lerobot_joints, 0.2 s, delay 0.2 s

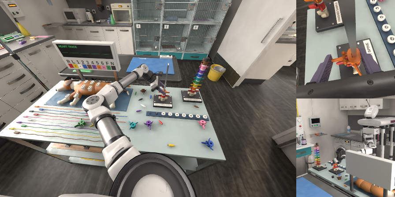R joints -50 86 89 81 53 70 68, 821 -56 107, -1 -71 -71, -100 1 1, 60. Torso joints 632. Base. Camera 249 8 604, 69 7 -72, 10 -100 0
{"j1.pos": -50.5, "j2.pos": 86.0, "j3.pos": 89.5, "j4.pos": 80.9, "j5.pos": 52.7, "j6.pos": 69.6, "j7.pos": 67.9, "grip.pos": 54, "t1.pos": 631.7, "forward.pos": 0.0, "left.pos": 0.0, "turn_left.pos": 0.0}

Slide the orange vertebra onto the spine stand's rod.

{"j1.pos": -50.3, "j2.pos": 85.6, "j3.pos": 89.6, "j4.pos": 80.5, "j5.pos": 52.9, "j6.pos": 69.6, "j7.pos": 68.3, "grip.pos": 71, "t1.pos": 631.6, "forward.pos": 0.1, "left.pos": 0.0, "turn_left.pos": 0.0}
